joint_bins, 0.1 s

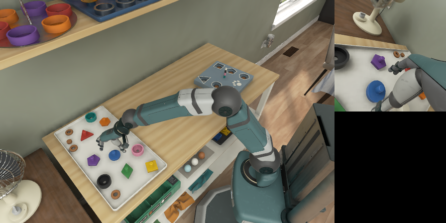R joints -2 29 91 23 0, 697 42 62, 0 0 -100, 100 4 0, 92, tips 15 -7 125, 23 98 127, 6 102 126. Torso joints 492. Base. Camera 315 545 898, 17 -67 -72, -97 -22 -2

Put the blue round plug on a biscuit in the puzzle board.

128 128 128 128 128 193 128 128 128 128 128 128 128 125 129 128 128 128 128
